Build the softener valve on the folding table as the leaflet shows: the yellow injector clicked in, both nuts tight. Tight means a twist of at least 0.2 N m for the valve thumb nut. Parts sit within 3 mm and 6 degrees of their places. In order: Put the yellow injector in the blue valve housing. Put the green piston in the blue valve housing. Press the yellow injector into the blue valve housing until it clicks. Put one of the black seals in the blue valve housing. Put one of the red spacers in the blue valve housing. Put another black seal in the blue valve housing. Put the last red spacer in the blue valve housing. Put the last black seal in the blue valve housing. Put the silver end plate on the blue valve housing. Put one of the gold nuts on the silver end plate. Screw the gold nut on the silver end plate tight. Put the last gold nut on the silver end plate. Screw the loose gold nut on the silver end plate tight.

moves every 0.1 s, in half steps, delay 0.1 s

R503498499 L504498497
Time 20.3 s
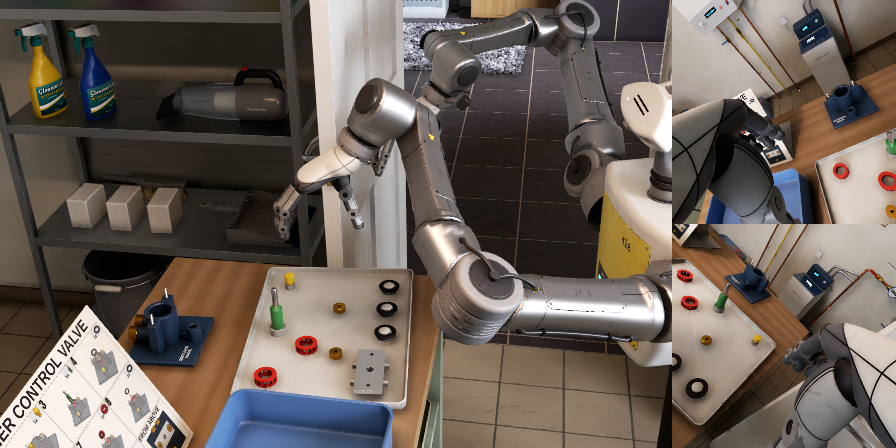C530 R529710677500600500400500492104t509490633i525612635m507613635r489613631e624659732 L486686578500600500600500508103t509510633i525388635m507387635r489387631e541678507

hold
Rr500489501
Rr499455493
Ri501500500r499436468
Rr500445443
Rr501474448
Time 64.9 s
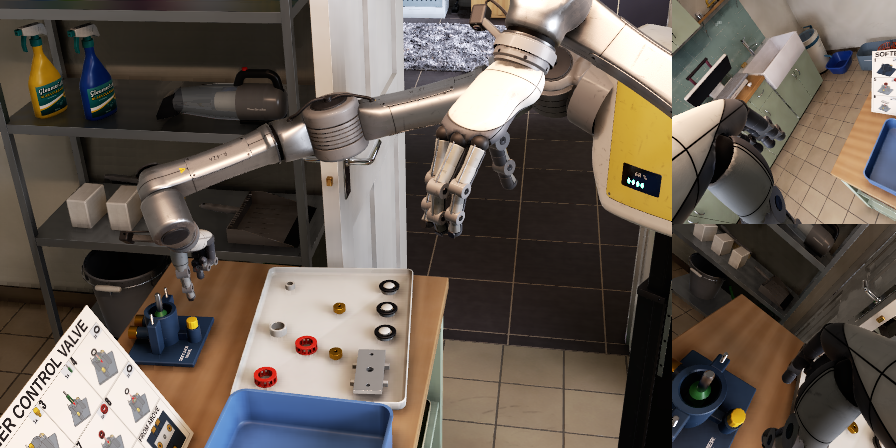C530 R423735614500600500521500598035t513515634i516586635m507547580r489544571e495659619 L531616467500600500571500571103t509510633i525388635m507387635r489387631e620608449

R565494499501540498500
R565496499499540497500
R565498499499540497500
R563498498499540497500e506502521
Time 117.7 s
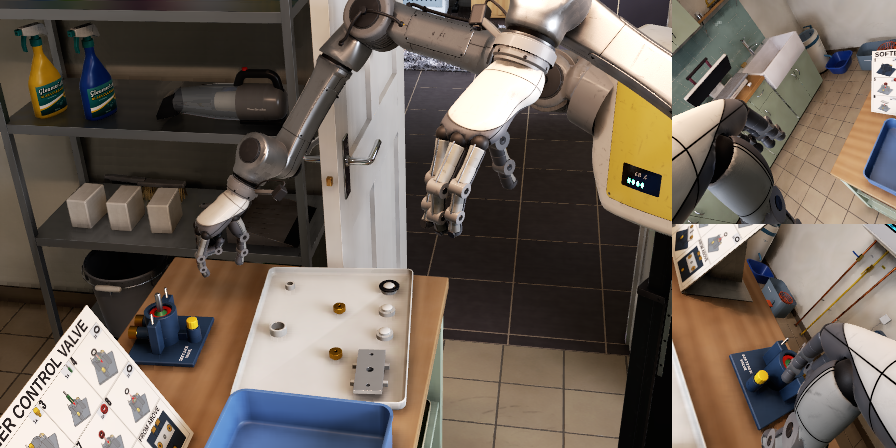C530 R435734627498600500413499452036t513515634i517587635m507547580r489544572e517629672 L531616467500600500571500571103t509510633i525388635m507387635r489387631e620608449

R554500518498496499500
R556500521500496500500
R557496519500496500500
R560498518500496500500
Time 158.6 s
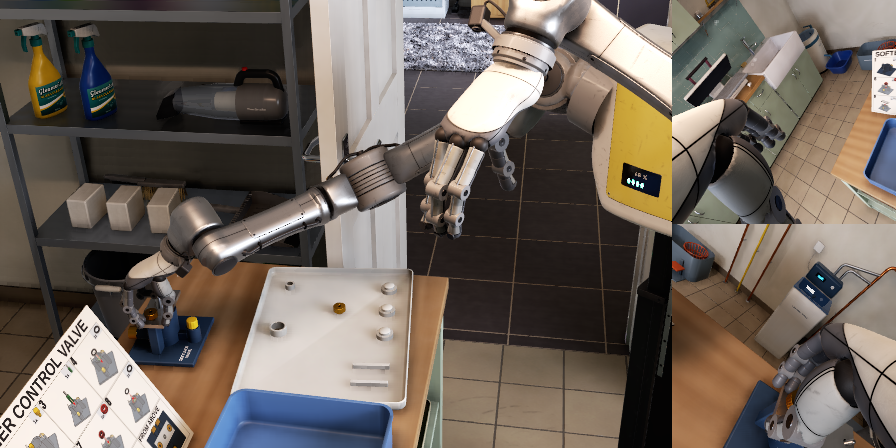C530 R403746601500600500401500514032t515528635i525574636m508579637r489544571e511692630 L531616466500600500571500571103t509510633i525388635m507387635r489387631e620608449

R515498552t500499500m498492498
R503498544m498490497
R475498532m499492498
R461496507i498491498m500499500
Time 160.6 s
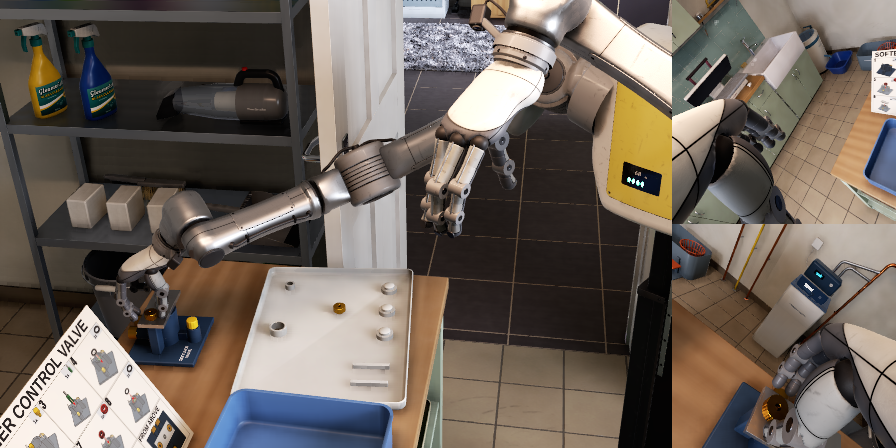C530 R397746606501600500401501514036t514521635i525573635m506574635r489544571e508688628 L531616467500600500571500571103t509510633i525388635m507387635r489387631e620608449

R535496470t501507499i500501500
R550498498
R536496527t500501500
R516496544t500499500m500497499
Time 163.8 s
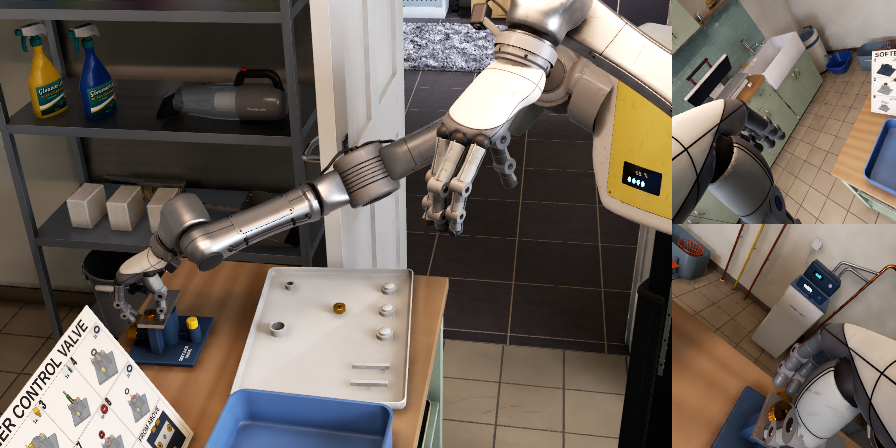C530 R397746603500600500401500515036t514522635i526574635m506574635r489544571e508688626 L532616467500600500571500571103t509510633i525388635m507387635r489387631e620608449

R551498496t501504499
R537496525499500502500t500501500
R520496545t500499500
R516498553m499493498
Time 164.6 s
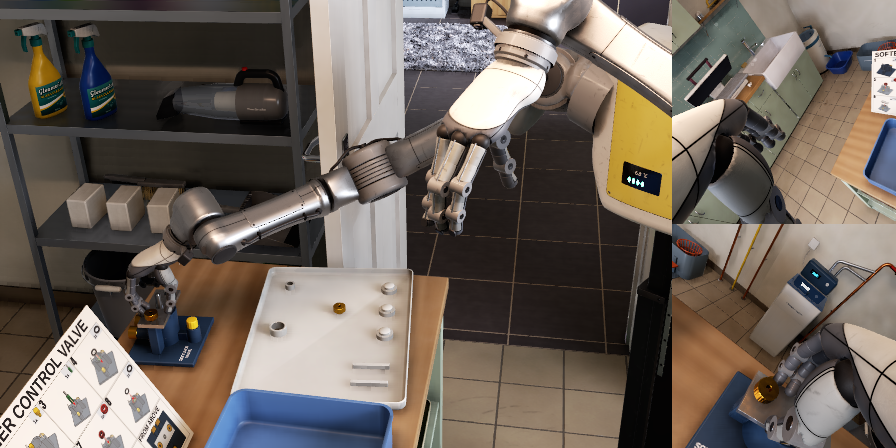C530 R400746611500600500401500515030t515527634i526575635m507572634r489544571e512691635 L532616467500600500571500571103t509510633i525388635m507387635r489387631e620608449

R489496459i500500501
R493494452i500501500
R504494455i500501500
R535496470t501508499
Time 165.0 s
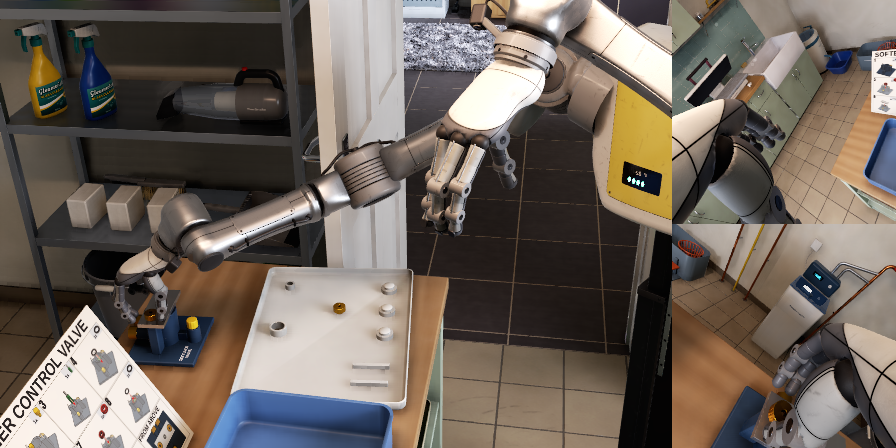C530 R397746603500600500401500515036t514522635i526574635m507574635r489544571e508688626 L532616467500600500571500571103t509510633i525388635m507387635r489387631e620608449

R551498496t501504500
R537496525t500501500
R518496545
R515498552t500499500m499492498e506494534
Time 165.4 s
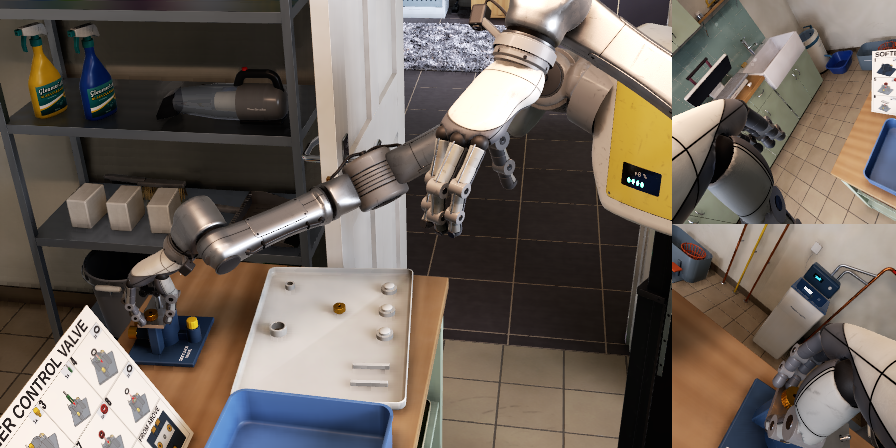C530 R403746603499600500401499515034t515528634i525574635m508582637r489544571e512693632 L531616467500600500571500571103t509510633i525388635m507387635r489387631e620608449

R503498544m499490498
R475498532i498493499
R461496507i498492499m500499500
R471496477i500498500m500502500
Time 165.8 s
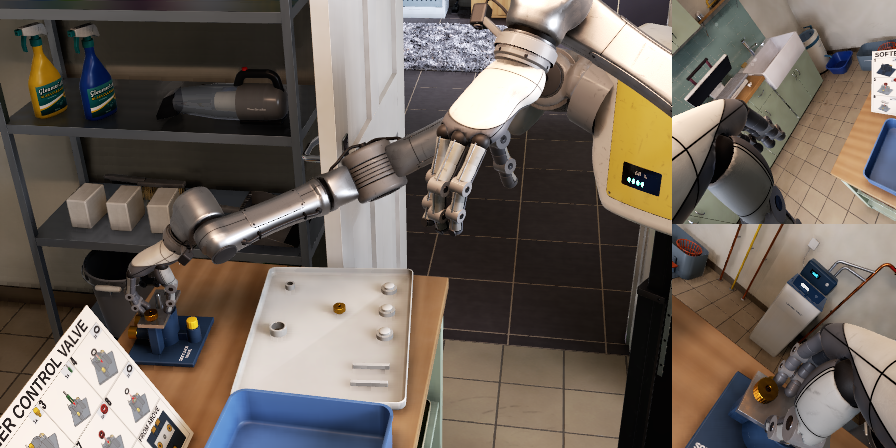C530 R400746611500600500401500515030t515527634i525574635m507572635r489544571e512691635 L532616467500600500571500571103t509510633i525388635m507387635r489387631e620608449

R489496459
R494496453i501501500
R504496455i500501500
R534496468t501508499
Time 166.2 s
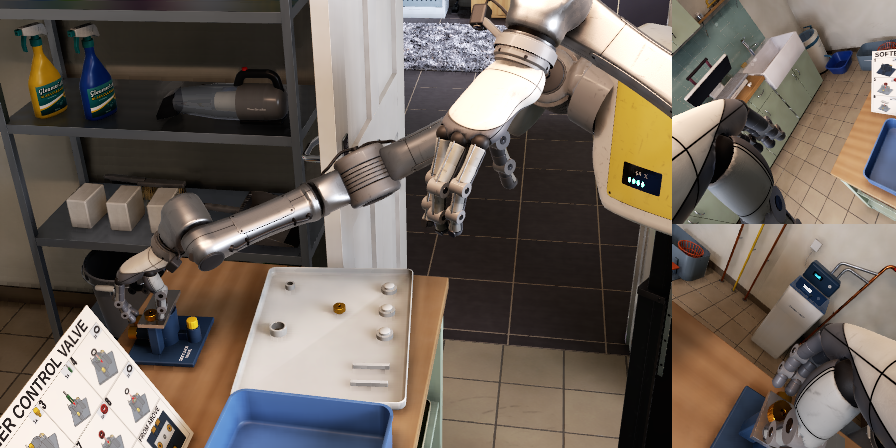C530 R397746604500600500401500515036t514522635i526574635m507574635r489544571e508688626 L532616467500600500571500571103t509510633i525388635m507387635r489387631e620608449

R550498493
R537496525t500501500
R518496545t500499500m500498500
R516498553m499493499
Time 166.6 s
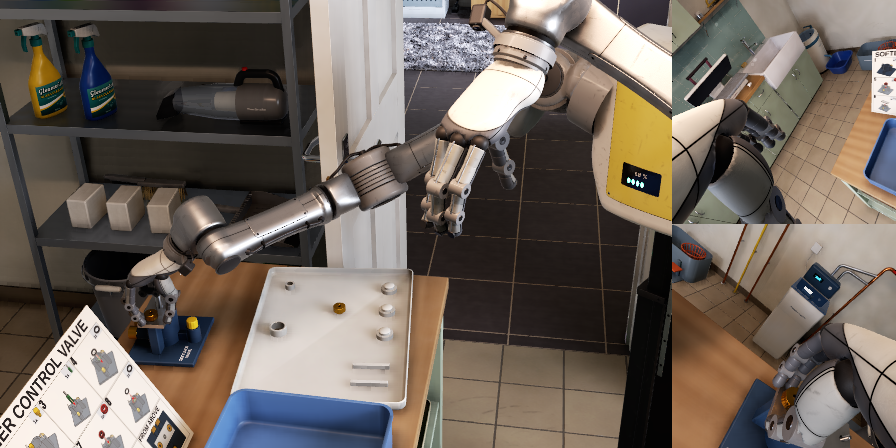C530 R403746603499600500401499515034t515528634i525574635m508582637r489544571e512693632 L531616467500600500571500571103t509510633i525388635m507387635r489387631e620608449

R505498545m499491498
R475498532i498493499m499493498
R458496508i498491499m500499500
R470496479i500497499m500501500
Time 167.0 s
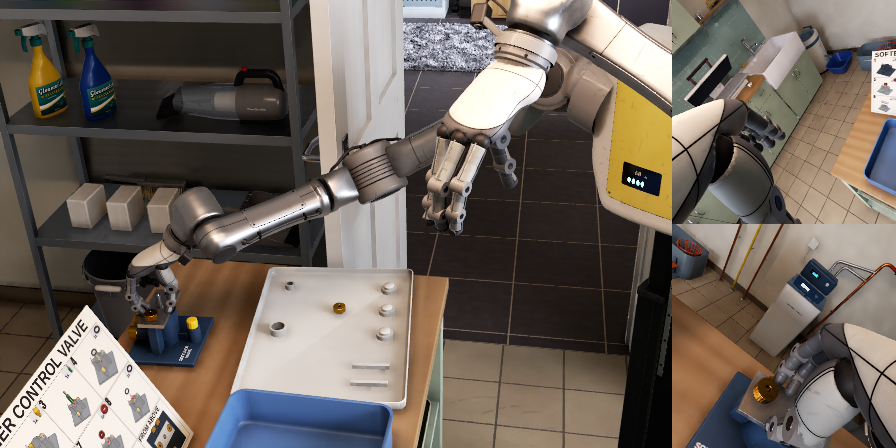C530 R400746611500600500401500515030t515527634i525575635m506572635r489544571e512691635 L532616467500600500571500571103t509510633i525388635m507387635r489387631e620608449

R489496459i501500500
R495496451i500501500m500501500
R506496456t501505500
R533496469t501508499i500501500
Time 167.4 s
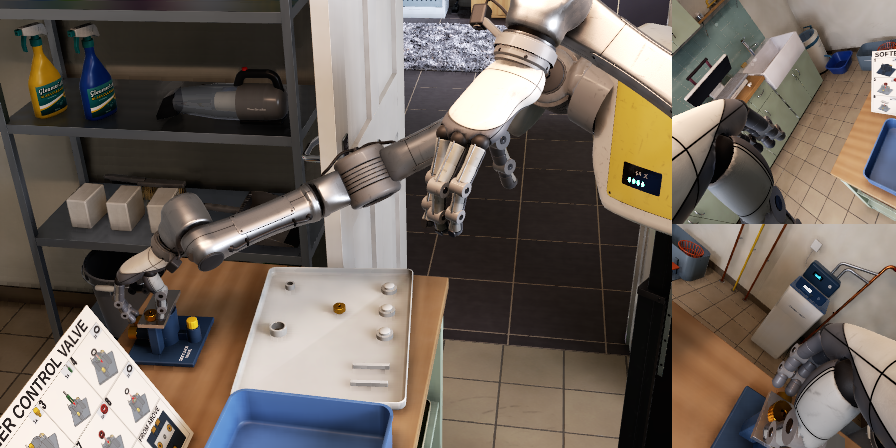C530 R397746603500600500401500515035t514522635i526574635m507574635r489544571e508689626 L532616467500600500571500571103t509510633i525388635m507387635r489387631e620608449

R549498495m500501500
R537496525t500501500
R518496545t500499500
R515498552m499493498e506494534
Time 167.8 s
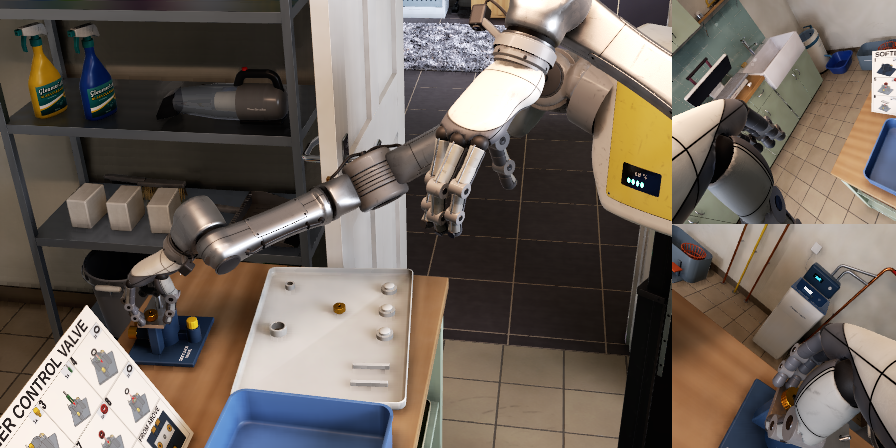C530 R403746603499600500401499515034t515528634i526574635m508582637r489544571e512693631 L531616467500600500571500571103t509510633i525388635m507387635r489387631e620608449

R503498544m499491498
R475498532i498493499m500494499
R461498507i498492499m500499500
R473496478i499498500m500501501
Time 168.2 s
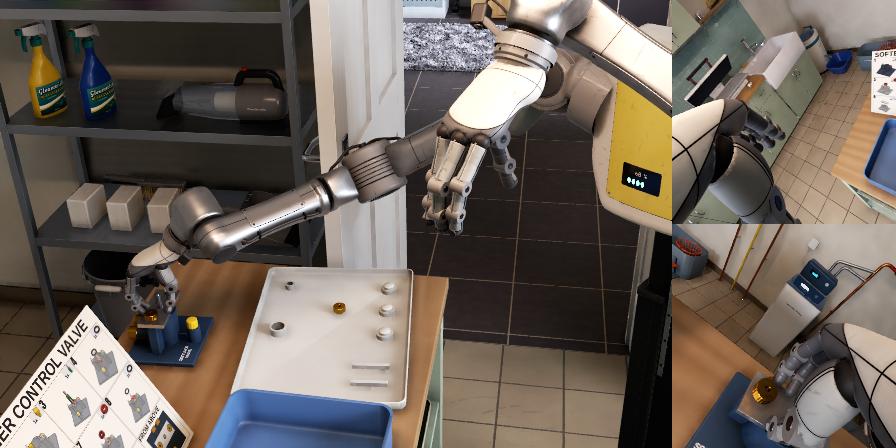C530 R400746611500600500401500515030t515527634i526574635m506572635r489544571e512691635 L532616467500600500571500571103t509510633i525388635m507387635r489387631e620608449

R489496459
R493494452i500501500m500501500
R504494455t501505500
R535496470t501508499
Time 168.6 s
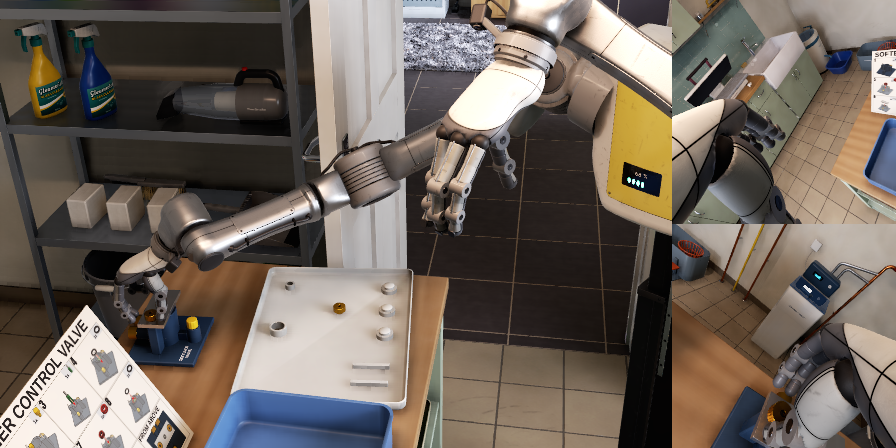C530 R397746603500600500401500515036t514521635i525574635m506574635r489544571e508688626 L532616467500600500571500571103t509510633i525388635m507387635r489387631e620608449

R549498495
R537496525t500501500
R519496543t500499500m500498500
R516498550m499493498
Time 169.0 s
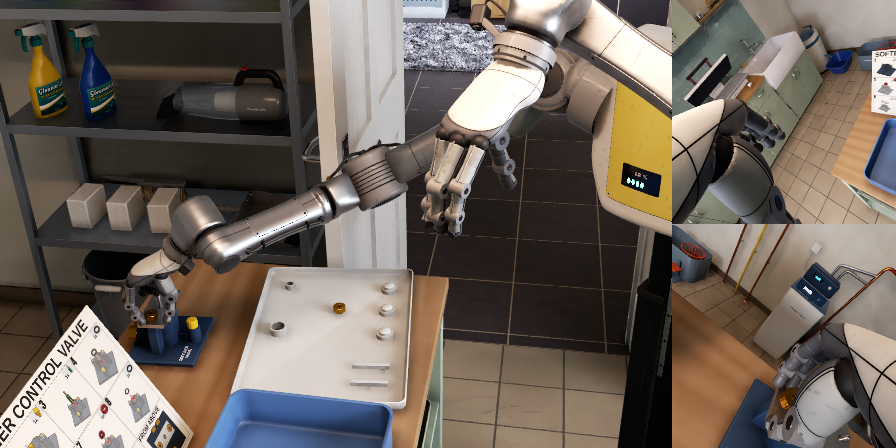C530 R403746603499600500401499515034t515528634i525574635m508582637r489544571e512693632 L531616467500600500571500571103t509510633i525388635m507387635r489387631e620608449

R510498543i500499500m499491498
R494500530i499493499m500493498
R484498514i499491499m500499500
Ri499493499m500501500
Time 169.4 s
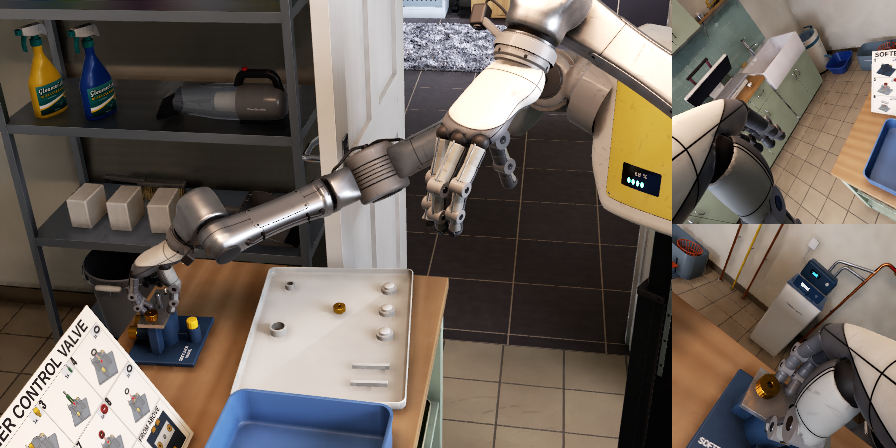C530 R402746610499600500401499515030t515527634i526575635m507572634r489544571e513692637 L532616467500600500571500571103t509510633i525388635m507387635r489387631e620608449

Ri500499500m500502501
Ri500501500
hold
R499496502i500502500
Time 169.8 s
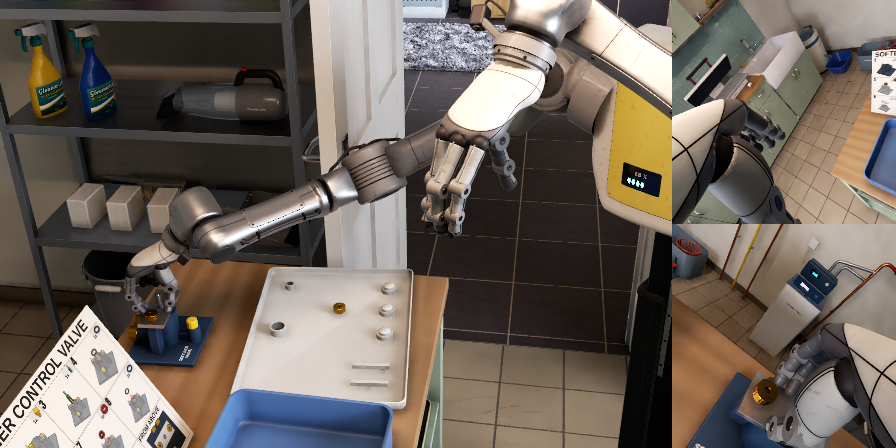C530 R401746610500600500401500515030t515527634i526573635m507574635r489544571e512691635 L531616467500600500571500571103t509510633i525388635m507387635r489387631e620608449

R489496504
R485496495
R491496473
R496496458
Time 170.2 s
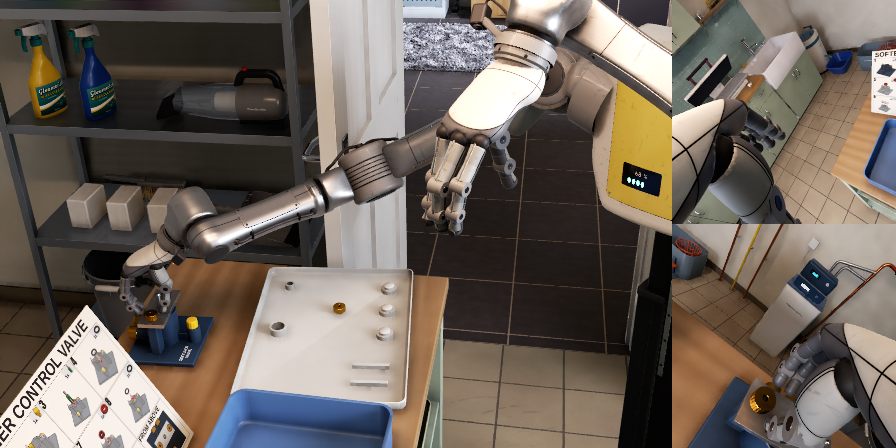C530 R399746610500600500401500515031t515527634i526574635m507574635r489544571e510690632 L531616467500600500571500571103t509510633i525388635m507387635r489387631e620608449

R494494453
R504496460
R529496472t501504500
R542498496
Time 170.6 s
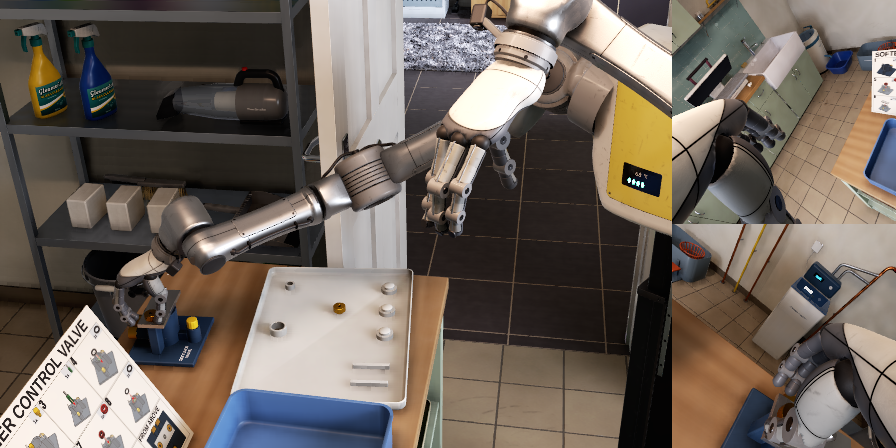C530 R399746601500600501401500515032t515526634i526575635m507574635r489544571e508689625 L531616466500600500571500571103t509510633i525388635m507387635r489387631e620608449

R531496527
R516496544
R516498554499502497500t500499500m499494498e506492534
R506498543m499492498
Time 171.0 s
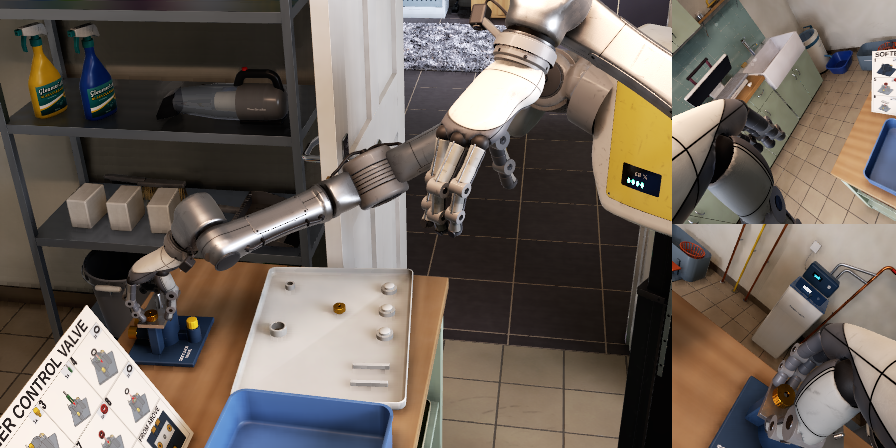C530 R403746605499600500401499515034t515528634i526577635m507579637r489544571e512693633 L531616467500600500571500571103t509510633i525388635m507387635r489387631e620608449

R481498531i499494500
R468498506i499492499m500499500
R477496478i500498500m500501500
R492496458m500502500
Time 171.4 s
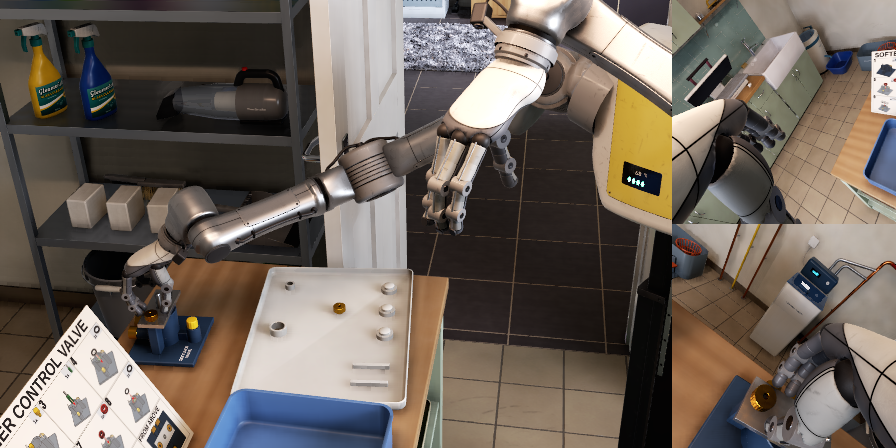C530 R399746610500600500401501516030t515527634i526573635m507573635r489544571e510689633 L532616467500600500571500571103t509510633i525388635m507387635r489387631e620608449

R494496453
R504494460t501503499i500501500
R528496474t501504499
R543498499t500502500
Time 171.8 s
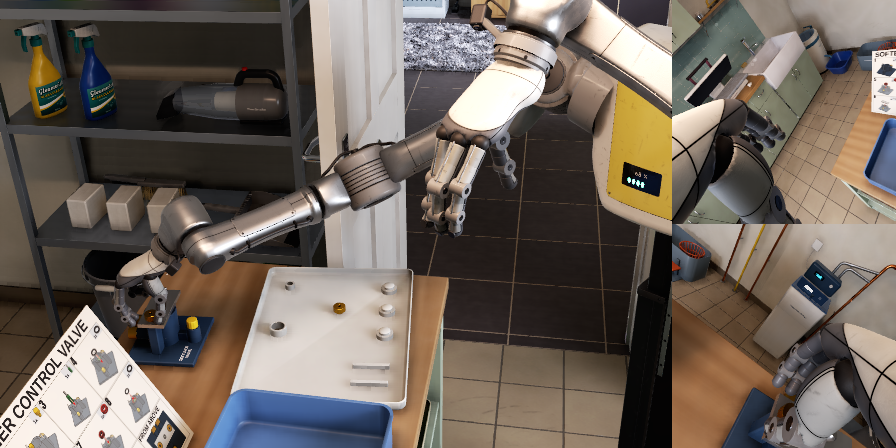C530 R399746601500600500401500516032t515526634i526574635m507574635r489544571e508689625 L531616467500600500571500571103t509510633i525388635m507387635r489387631e620608449

R531496527
R516496544m500498500
R515498552m499493499
R506498543t500499500m499492498
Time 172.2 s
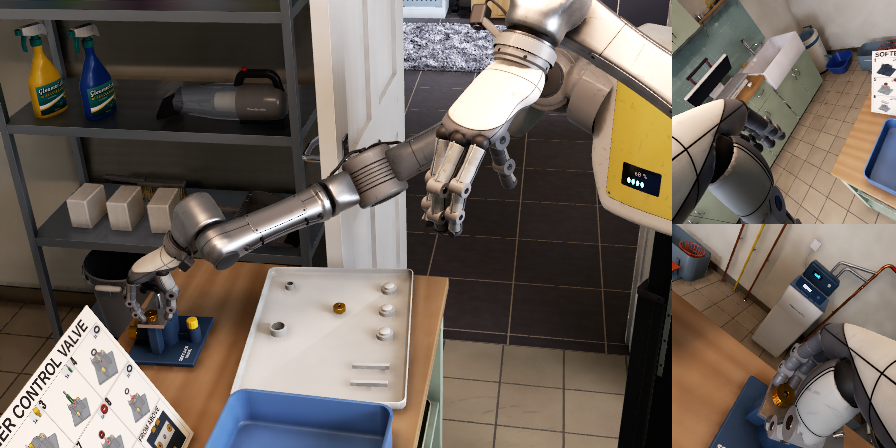C530 R403746605500600500401500515034t515528634i527577636m507579636r489544571e512692633 L531616467500600500571500571103t509510633i525388635m507387635r489387631e620608449

R481498531i498494499m500495499
R467498508i498492499m500499500
R477496478i499498500m500501501
R492496458m500502500
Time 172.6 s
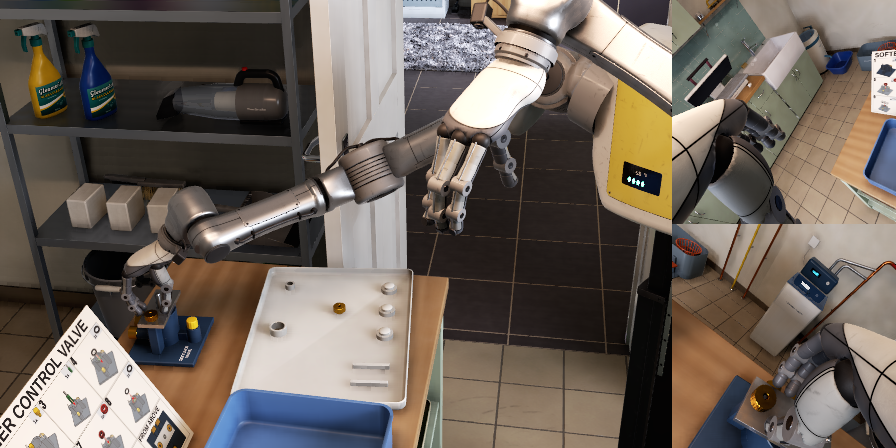C530 R399746610501600500401501516030t515527634i525573635m507573635r489544571e510690632 L532616467500600500571500571103t509510633i525388635m507387635r489387631e620608449

R494496453i500501500
R504494460t501503500
R530496475t501504499
R543496499t500502500
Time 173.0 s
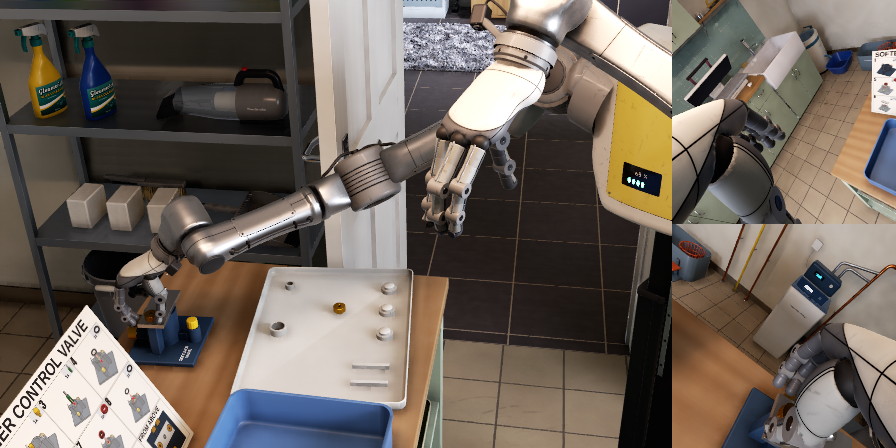C530 R398746601500600500401500516032t515526634i525574635m507574635r489544571e508689625 L531616466500600500571500571103t509510633i525388635m507387635r489387631e620608449

R531498524
R516496544
R515498552m499493499
R506498543m499492498
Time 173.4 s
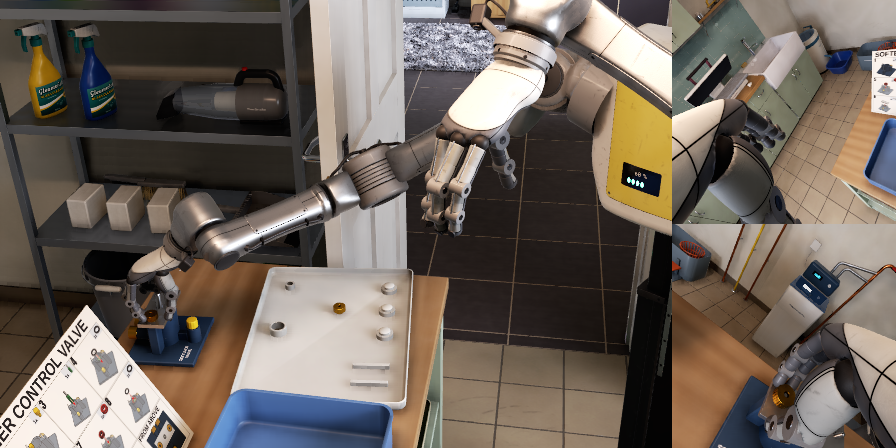C530 R403746605500600500401500515035t515527634i526577636m507579636r489544571e512693633 L531616467500600500571500571103t509510633i525388635m507387635r489387631e620608449

R482500531m500494499
R469498509i499493499m500499500
R477494480m500501501
R490496457i501500500
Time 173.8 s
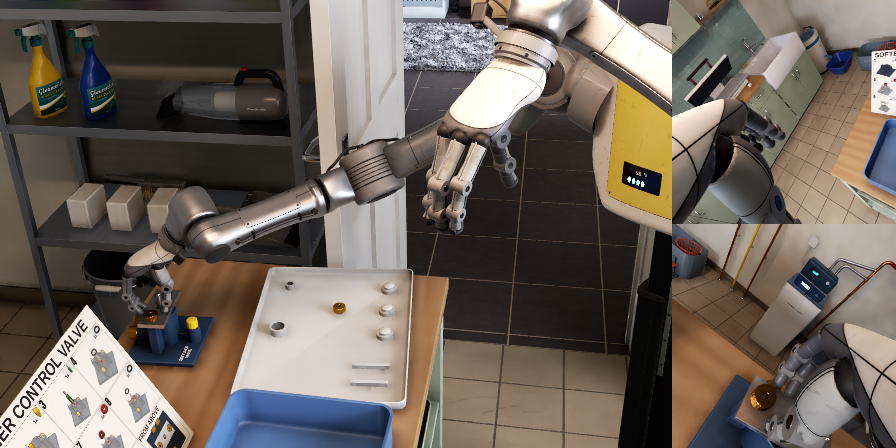C530 R399746610500600500401501516029t515527634i525574635m507572635r489544571e510690632 L532616467500600500571500571103t509510633i525388635m507387635r489387631e620608449

R494496453i500501500m500502500
R505496458
R528496474t501504499e509512509
R541496498t500501499
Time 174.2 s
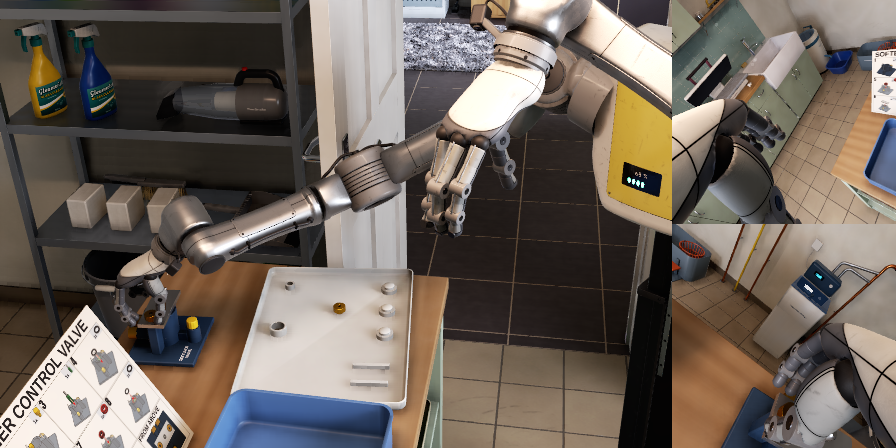C530 R399746601500600500401500516031t515527635i525574635m507574635r489544571e508689625 L531616466500600500571500571103t509510633i525388635m507387635r489387631e620608449

R531496527
R516496544t500499500
R515500552m499493498
R510498538i500499500m499492498
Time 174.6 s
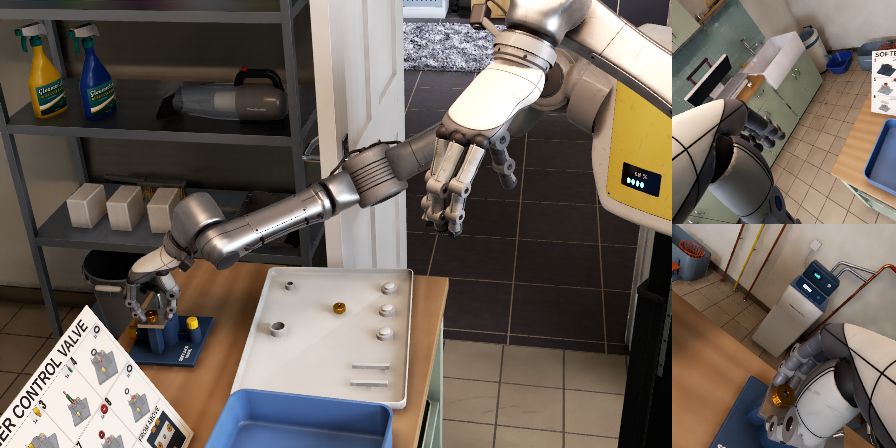C530 R403746605500600500401500515035t515527634i526577636m507580636r489544571e512692633 L531616467500600500571500571103t509510633i525388635m507387635r489387631e620608449

R494498517m500493498
R483498494i498492499m500499500
R486496478i499494499m500501501
R496496480500484500500i500497500m500502501
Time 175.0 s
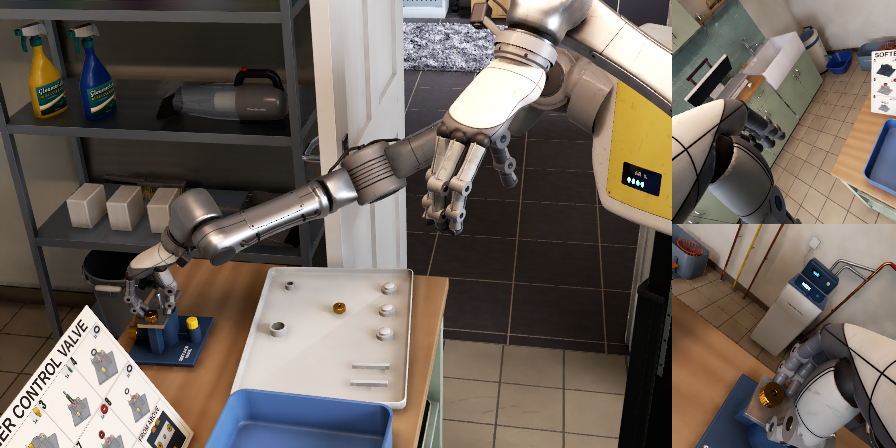C530 R401746608500600500401500516030t515527634i525574635m507572634r489544571e511691633 L532616467500600500571500571103t509510633i525388635m507387635r489387631e620608449

R501496489500452500500i500501500
R504496502500426500500
R505496504499416502500i500502500m500501500
R503494504498430504500
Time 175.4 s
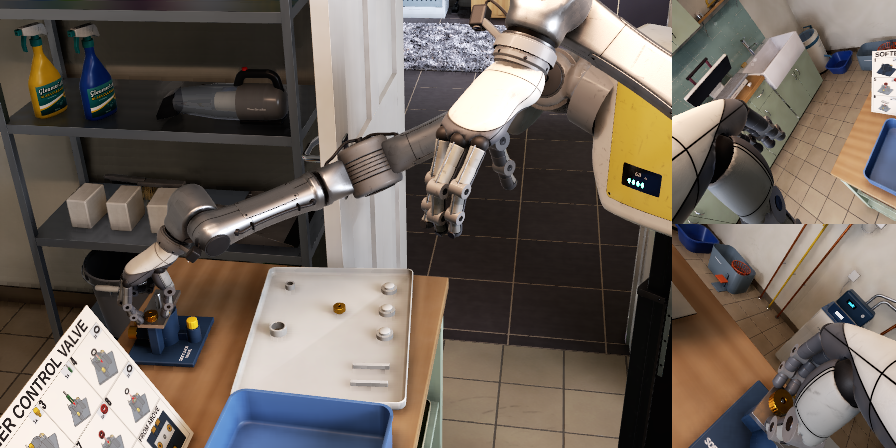C530 R401746606501600501402501479031t515527634i525574635m507574635r489544571e510688635 L531616467500600500571500571103t509510633i525388635m507387635r489387631e620608449

R502492501498462504500
hold
R505496498498498499500
hold
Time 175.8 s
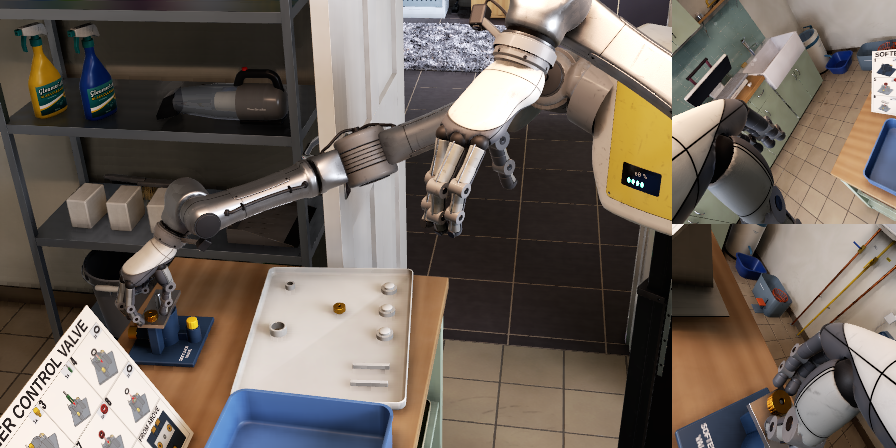C530 R400746605499600500410499456031t515527634i525574635m507575635r489544571e508684637 L531616467500600500571500571103t509510633i525388635m507387635r489387631e620608449

hold
hold
R504496502
Rt500501500i500499500m500499500
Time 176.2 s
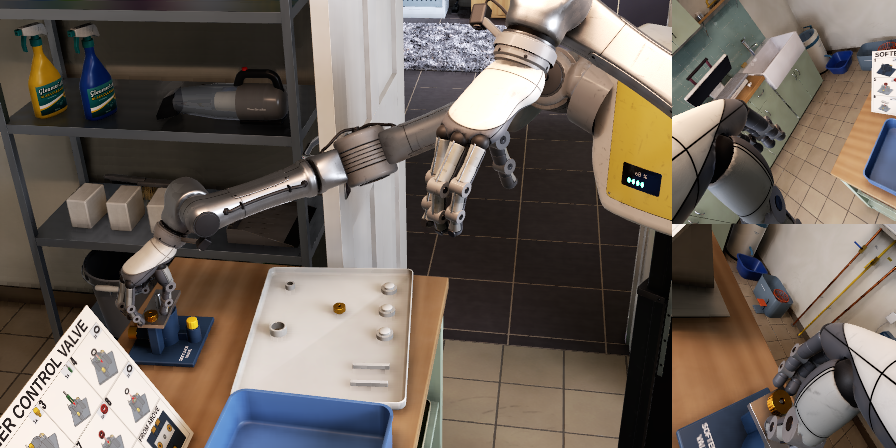C530 R400746606500600500410500456031t515527634i525574635m507575635r489544571e508684637 L531616467500600500571500571103t509510633i525388635m507387635r489387631e620608449

Rt501504500i500496500m500495500
hold
Rt501504500i500496500m500495500
Rt501503500i500496500m500495500
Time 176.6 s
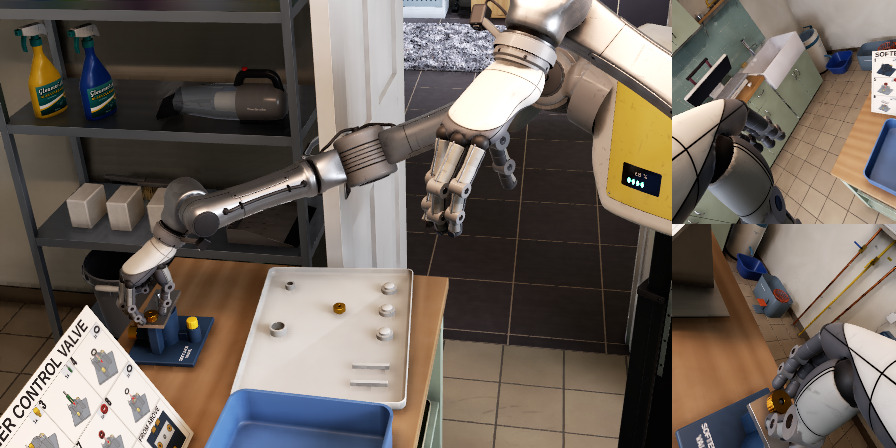C530 R400746606500600500410500456024t515530634i525571635m507570635r489544571e508683637 L531616467500600500571500571103t509510633i525388635m507387635r489387631e620608449

Rt501503500i500496500m500495500
Rt500498500i500496500m500499500
Rt500505499i500498499m500497498
R504498502500502500500t502522493i499491497m500489495r500500498
R504500502501514498500t504536485i498484494m499482492r500500497
R504500500500530500500t503530489i498487496m499486494r500500497
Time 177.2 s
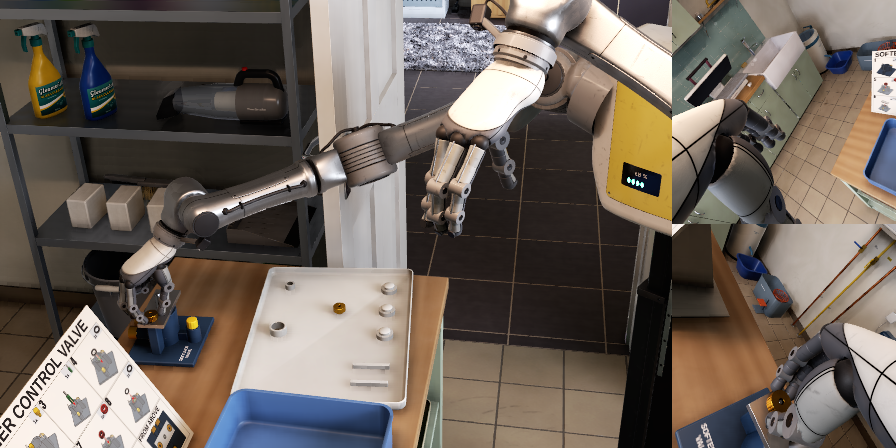C530 R400746606500600500410500456019t516532634i526567635m507567635r489544571e508683637 L531616467500600500571500571103t509510633i525388635m507387635r489387631e620608449

R504500500502548501500t503532487i497485495m499484493r500500497
R504500500502560501500t504536484i496483494m500483492r500500497
R503500499500566500500t505539481i496480492m500481491r500500497
R504500497499566502500t505539481r500500497
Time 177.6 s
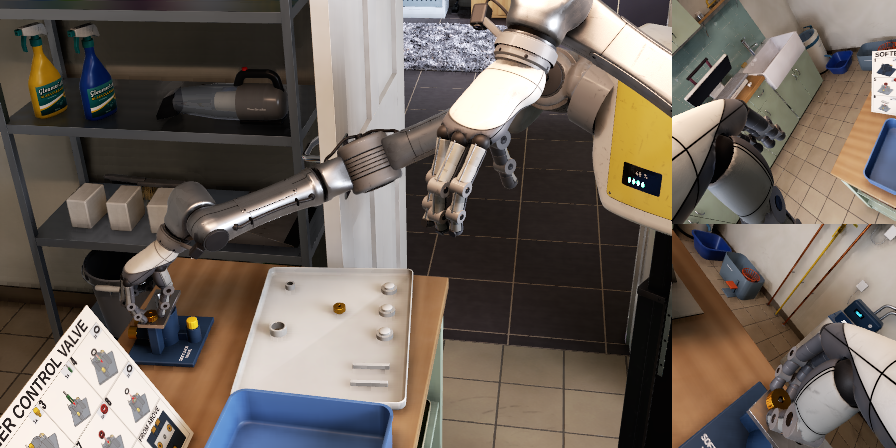C530 R400746606500600500401500485016t516534634i527567635m506566635r489544567e510688636 L532616467500600500571500571103t509510633i525388635m507387635r489387631e620608449

R504500497502556501500t505539481r500501497
R504500497502542501500t505539481r500501497
R503500495500524500500t505539481m496482491r500501497
R503500495t505539480
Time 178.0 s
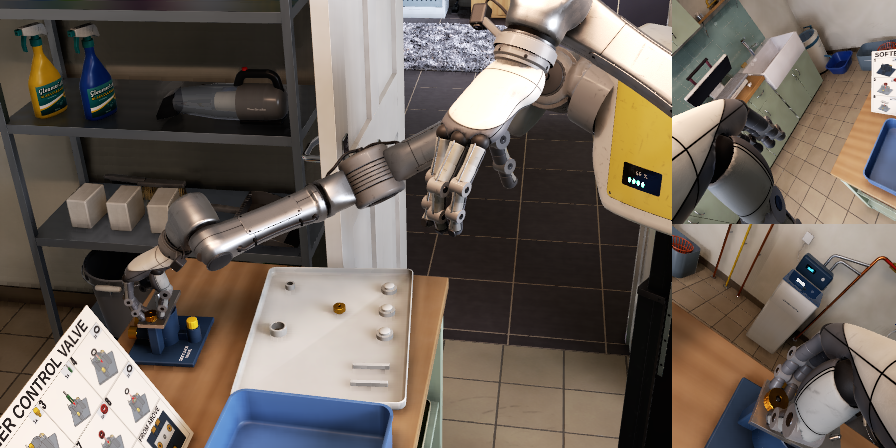C530 R400746607500600500403500523016t516534634i528566635m509565635r489545563e510691629 L531616467500600500571500571103t509510633i525388635m507387635r489387631e620608449

Rt505539480r500501498
Rt505539481m500484492
R503498499502504501500t505539481i495480491r499501499
R501498498500518500500t505539481
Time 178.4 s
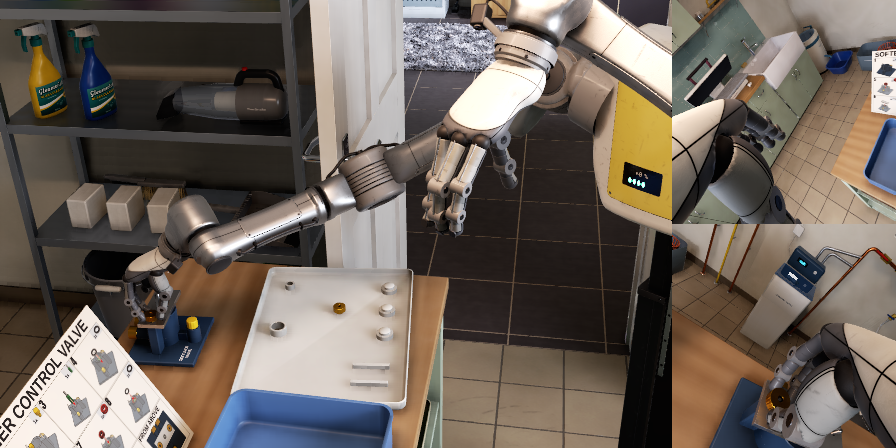C530 R400746606500600500404500527015t516534633i527566635m505564634r489546560e510691628 L532616467500600500571500571103t509510633i525388635m507387635r489387631e620608449

R502500496500536500500t505539481
R502498496500548500500t505539481
R504498497500552500500t505539481
R504498497500548500500t505539481
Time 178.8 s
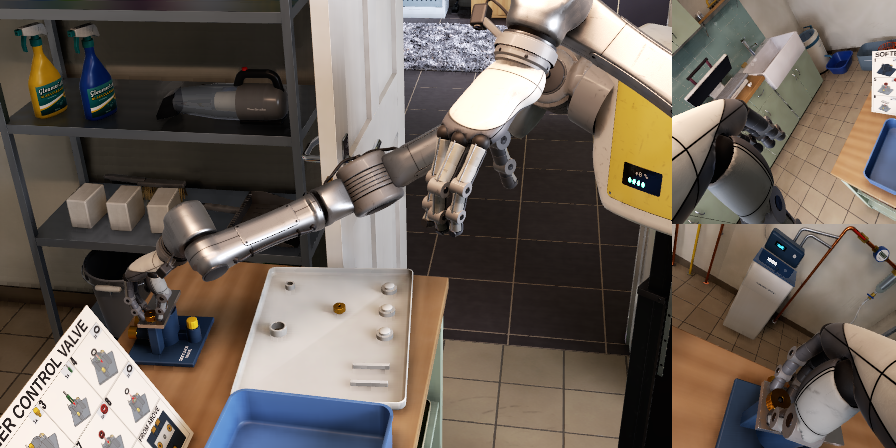C530 R400746606500600500411500546015t516534633i527565635m506565634r488546560e509691622 L532616467500600500571500571103t509510633i525388635m507387635r489387631e620608449

R504498497502540501500t505539481
R503498499502526501500t505539481i495481492
Rt505539481
Rt505539481
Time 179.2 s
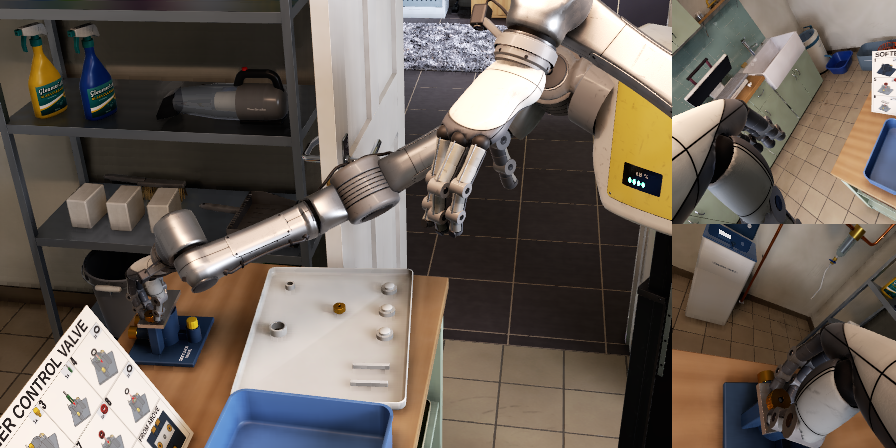C530 R400747606500600500427500568015t516534633i527565634m506564634r488546560e506688612 L532616467500600500571500571103t509510633i525388635m507387635r489387631e620608449

Rt505539481
R504496500500500500500t505539481
Rt505539481
Rt505539481
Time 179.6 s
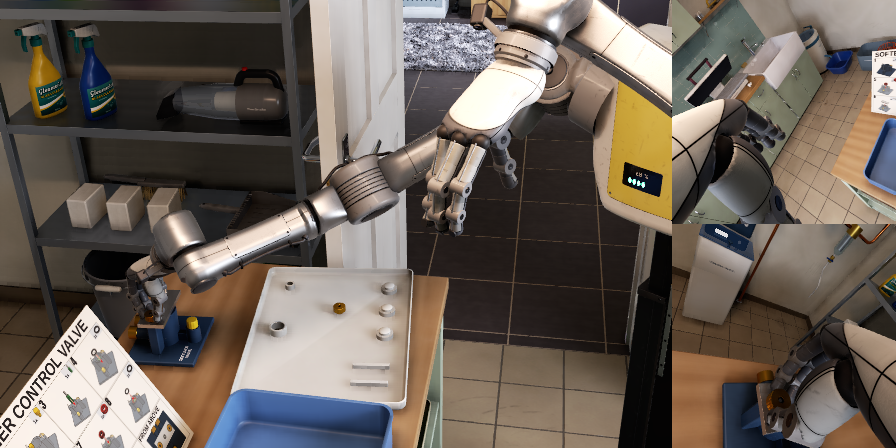C530 R400746606499600500427500568015t516534633i526566635m506564634r488546560e506688612 L532616467500600500571500571103t509510633i525388635m507387635r489387631e620608449

Rt505539481
R504496500500500500500t505539481
Rt505539481
Rt505539481
Rt505539481
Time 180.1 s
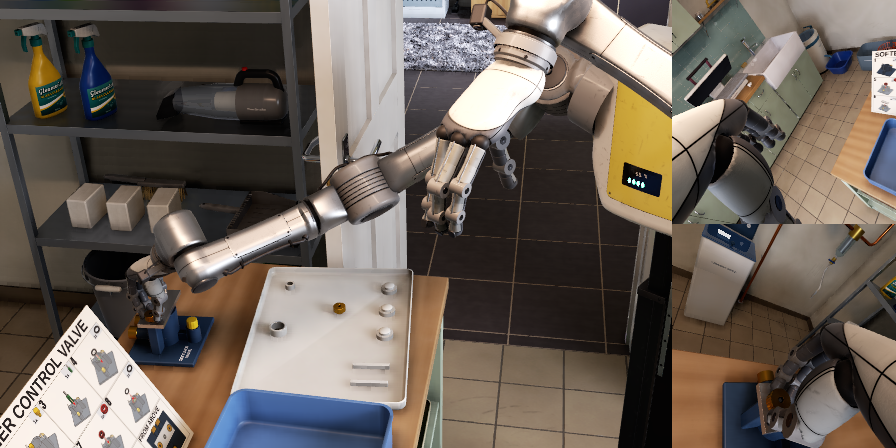C530 R400746606500600500426500568015t516534633i526566635m506564634r488546560e506688612 L531616467500600500571500571103t509510633i525388635m507387635r489387631e620608449

Rt505539481
Rt502521493i498490497m500492497
R502498501500504500500t500499500i500499500m500499500
R502498501500506500500i500501500m500501500
hold
Rt500501500i500502500m500501500
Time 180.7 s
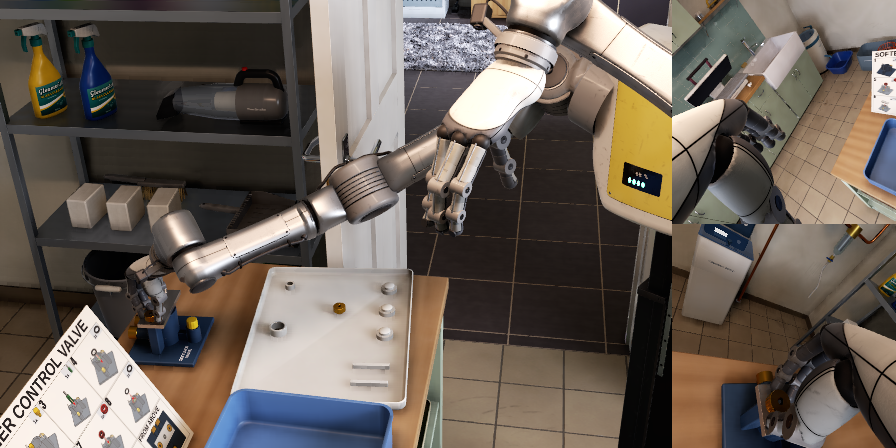C530 R400746606500600500428500569020t515530634i526567635m506565635r488546560e506687611 L532616467500600500571500571103t509510633i525388635m507387635r489387631e620608449

Rm500501500
Rt500497499i500505500m500506500r500500501
Rt499495499i500507500m500510500r500498505
Ri499506500m501509500r501497507
Rt500497501m501505501r501497507
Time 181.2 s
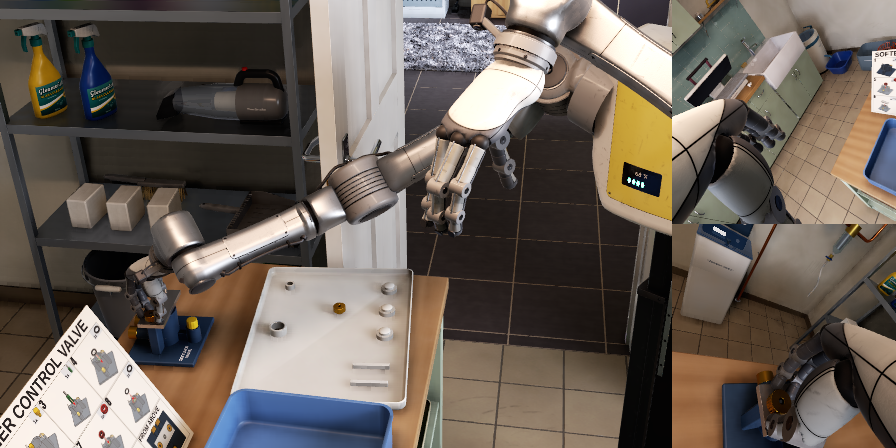C530 R400747606500600500428500569028t515528633i526572635m506571635r488546561e506687610 L531616467500600500571500571103t509510633i525388635m507387635r489387631e620608449

Rt500500501m501501501r501499506
Rr500500504
Rr500501503
R504492500
